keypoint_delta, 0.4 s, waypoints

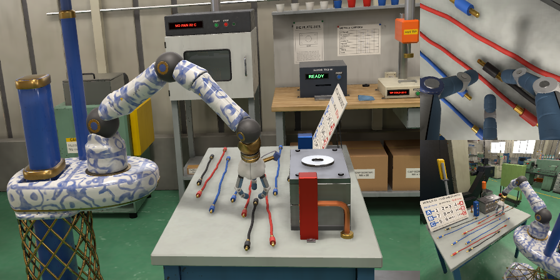R 102 636 1703, 5 92 38, -14 39 -91, 36, tips 0 -26 146, 22 13 146, -23 13 146. Base. Camera 1525, -2 26 97, 100 6 0

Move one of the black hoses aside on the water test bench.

R506525478505469537506492539t500499500i501501500m500500500 B500500500
